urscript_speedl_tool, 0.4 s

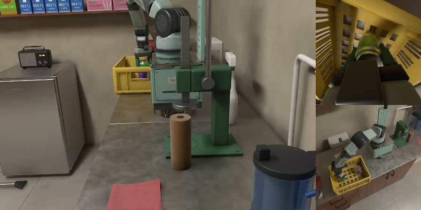R -98 368 1760, 0 100 0, 90 0 44, 65. Camera 1338, -1 33 94, 100 4 0

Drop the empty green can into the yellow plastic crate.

speedl(in_tool([0.001, -0.001, 0.007, -0.01, 0.00, 0.00]), a=5)
rq_move(0)
